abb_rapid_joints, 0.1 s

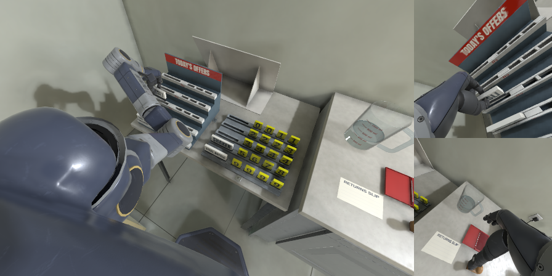R joints 60 69 -48 99 56 -97 17, 516 -338 1119, 0 0 -100, 100 0 0, 96, tips 15 -12 123, 21 106 124, 4 106 125, -13 107 122, -28 104 102. L joints 23 50 46 73 -2 -87 -63, 497 558 943, 3 8 -100, -100 -7 -3, 0, tips 15 -37 124, 16 -57 126, 7 -45 63, -10 -42 56, -22 -41 51. Torso joints 621. Base. Head 32 56. Camera 94 38 1470, 48 30 -83, 53 -85 0
T_ROB_R: MoveAbsJ [59.7,69.0,-48.1,98.6,55.9,-97.0,16.9], vmax, fine, tool0;
T_ROB_R: g_MoveTo 96.0;
T_ROB_R: Set_thumb [14.9,-12.0,123.1];
T_ROB_R: Set_index [21.1,105.6,124.2];
T_ROB_R: Set_middle [3.9,106.3,125.3];
T_ROB_R: Set_ring [-12.6,106.7,121.6];
T_ROB_R: Set_little [-28.1,104.4,102.2];
T_ROB_L: MoveAbsJ [23.1,49.9,46.4,72.9,-2.1,-87.0,-62.6], vmax, fine, tool0;
T_ROB_L: g_MoveTo 0.0;
T_ROB_L: Set_thumb [15.1,-36.9,124.4];
T_ROB_L: Set_index [16.2,-56.8,125.5];
T_ROB_L: Set_middle [6.5,-44.8,63.0];
T_ROB_L: Set_ring [-9.7,-42.1,56.2];
T_ROB_L: Set_little [-21.8,-41.5,50.9];
Set_torso [620.9];
Set_base [0.0,0.0,0.0];
Set_head [32.1,55.6];

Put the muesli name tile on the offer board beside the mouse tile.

T_ROB_L: MoveAbsJ [23.0,49.5,46.5,72.9,-1.9,-86.6,-62.8], vmax, fine, tool0;
T_ROB_L: Set_thumb [16.7,-48.7,120.4];
T_ROB_L: Set_index [18.0,-45.6,121.4];
T_ROB_L: Set_middle [6.5,-44.8,62.8];
T_ROB_L: Set_ring [-9.8,-42.3,56.1];
T_ROB_L: Set_little [-21.5,-41.5,50.8];
Set_base [0.1,0.0,0.0];
Set_head [32.0,55.6];
